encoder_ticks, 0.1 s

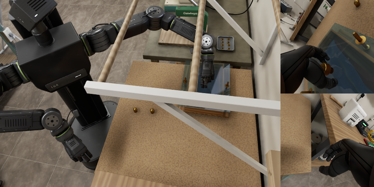R joints 120 29 -121 119 -114 55 -95, 490 -41 148, 0 1 -100, 97 26 0, 20, tips 13 23 105, 20 56 105, 6 55 105, -8 34 55, -18 33 50. L joints 111 99 -119 74 126 -61 -82, 390 608 67, 13 10 -99, -75 67 -3, 47, tips 12 -8 104, 20 -71 104, 5 -64 105, -9 -34 53, -18 -33 48. Torso joints 590. Base. Camera 914 93 937, -58 18 -79, 45 89 -12
3415,2382,675,3404,748,2672,973,20,13,23,105,20,56,105,6,55,105,-8,34,55,-18,33,50,3311,3178,690,2887,3483,1356,1114,47,12,-8,104,20,-71,104,5,-64,105,-9,-34,53,-18,-33,48,590,0,0,2048

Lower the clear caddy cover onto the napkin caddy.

3415,2382,675,3404,749,2672,972,20,12,22,105,20,56,105,6,56,106,-9,34,55,-18,33,49,3311,3178,687,2886,3487,1357,1111,48,13,-4,104,20,-66,105,5,-64,105,-9,-34,55,-17,-33,48,590,0,0,2048
